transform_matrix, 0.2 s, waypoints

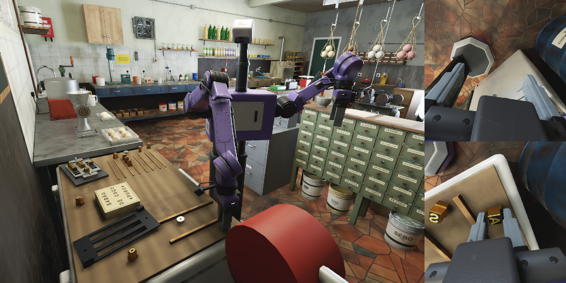R 576 -195 42, 0 0 -100, 98 18 0, 27. L 400 290 338, 1 0 -100, 87 -50 1, 94. Base. Camera 1166 -363 562, -92 18 -36, 18 98 3
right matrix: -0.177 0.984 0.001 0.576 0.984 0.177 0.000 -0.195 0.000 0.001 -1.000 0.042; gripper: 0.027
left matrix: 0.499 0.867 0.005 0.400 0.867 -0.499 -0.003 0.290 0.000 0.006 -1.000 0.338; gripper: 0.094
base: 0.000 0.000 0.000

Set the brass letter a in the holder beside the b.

right matrix: -0.177 0.984 0.002 0.576 0.984 0.177 0.001 -0.196 0.001 0.002 -1.000 0.042; gripper: 0.000
